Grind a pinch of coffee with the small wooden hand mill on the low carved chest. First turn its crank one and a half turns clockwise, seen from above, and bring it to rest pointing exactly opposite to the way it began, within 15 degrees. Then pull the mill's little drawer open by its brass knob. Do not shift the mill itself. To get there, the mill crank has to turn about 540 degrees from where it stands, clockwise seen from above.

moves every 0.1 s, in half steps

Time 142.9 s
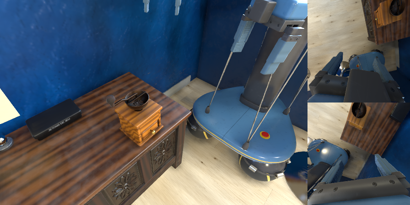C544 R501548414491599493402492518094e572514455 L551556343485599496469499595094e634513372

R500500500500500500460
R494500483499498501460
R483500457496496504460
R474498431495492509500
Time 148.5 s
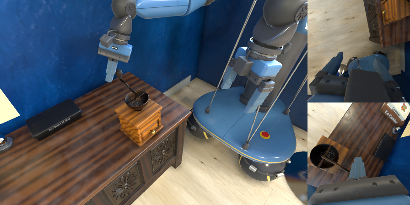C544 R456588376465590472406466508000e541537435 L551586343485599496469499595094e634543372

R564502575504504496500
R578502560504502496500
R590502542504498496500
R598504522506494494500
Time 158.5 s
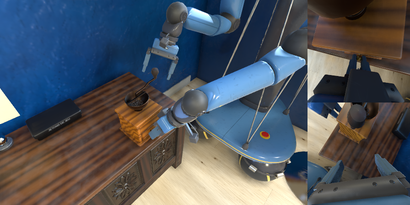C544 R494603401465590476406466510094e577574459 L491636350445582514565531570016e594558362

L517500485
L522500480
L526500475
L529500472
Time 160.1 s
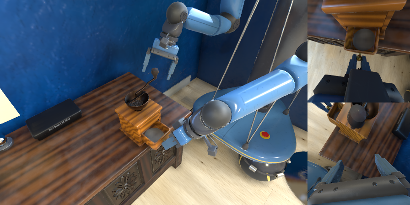C544 R494603401465590476406466510094e577574459 L503636339445582515565531570016e606564360

L500500500501500499540
L500500500501500499540
L500498500500500500536
hold
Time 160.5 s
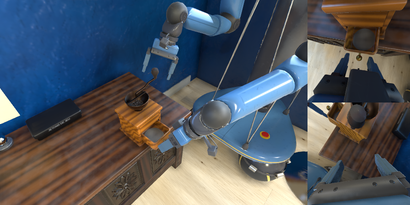C544 R494603401465590476406466510094e577574459 L503636339445582515565531570056e605563360

hold
L500500500
hold
L507492496
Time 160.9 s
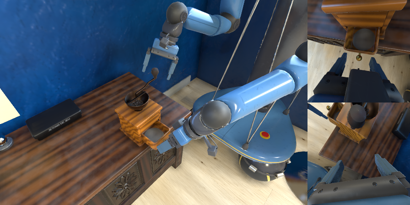C544 R494603401465590476406466510094e577574459 L503636339445582515565531570070e605563360

L524472487
L539456479
L543452475
L542454476
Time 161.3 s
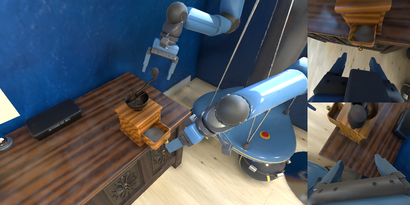C544 R494603401465590476406466510094e577574459 L511626334445582515565531570070e613567361

L536460479
L528470485
L513486493
L503498497
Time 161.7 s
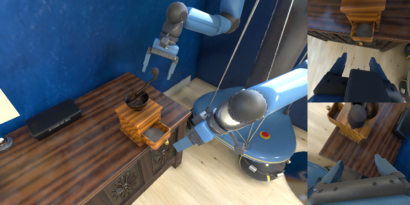C544 R494603401465590476406466510094e577574459 L516621332445582515565531570070e618569362

hold
L500498500
hold
hold
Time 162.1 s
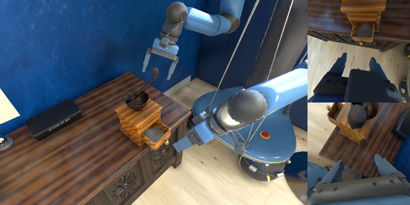C544 R494603401465590476406466510094e577574459 L516621332445582515565531570070e618569361

hold
hold
hold
hold
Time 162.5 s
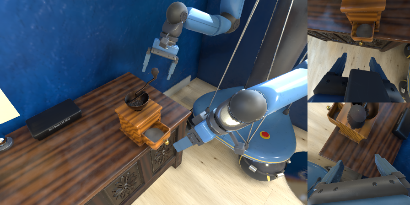C544 R494603401465590476406466510094e577574459 L516621332445582515565531570070e618569361

hold
hold
hold
hold
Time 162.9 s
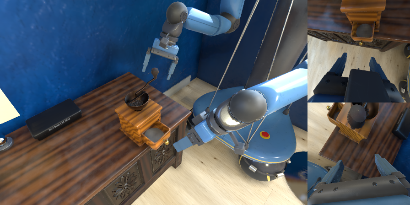C544 R494603401465590476406466510094e577574459 L516621332445582515565531570070e618569361

hold
hold
hold
hold
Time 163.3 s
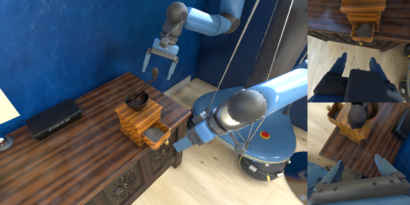C544 R494603401465590476406466510094e577574459 L516621332445582515565531570070e618569361

done
